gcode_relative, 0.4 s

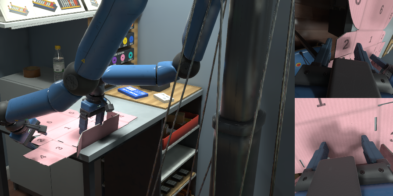R 469 -34 17, 18 0 -98, -2 -100 0, 80. L 564 146 11, 17 -67 -73, -2 -74 67, 55. Base. Camera -445 995 627, 51 -79 -33, -84 -54 2

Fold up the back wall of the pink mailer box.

T1 G91 G1 X0.0 Y0.0 Z0.0 A0.0 B0.0 C0.0 S80.4
T2 G91 G1 X0.7 Y-20.4 Z39.7
